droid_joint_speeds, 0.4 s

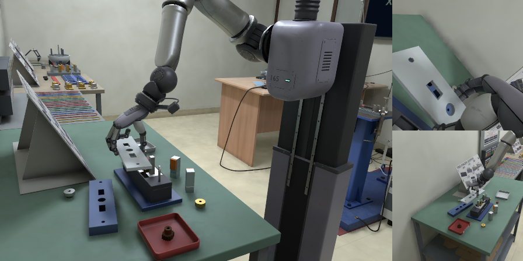R joints 129 14 15 109 53 30 -53, 535 -144 130, 1 0 -100, 97 -24 1, 53, tips 16 2 104, 18 68 105, 3 68 105, -8 34 56. Torso joints 827. Base. Camera 886 547 436, -61 -73 -31, -78 63 5

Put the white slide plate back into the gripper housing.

[0.06, 0.27, -0.02, 0.35, -0.41, 0.18, 0.10, 0.53, 0.000, 0.000, 0.000, 0.000, 0.000, 0.000, 0.000, 0.000, 0.000, 0.000, 0.000, 0.000, 0.001, 0.000, 0.000, 0.000]
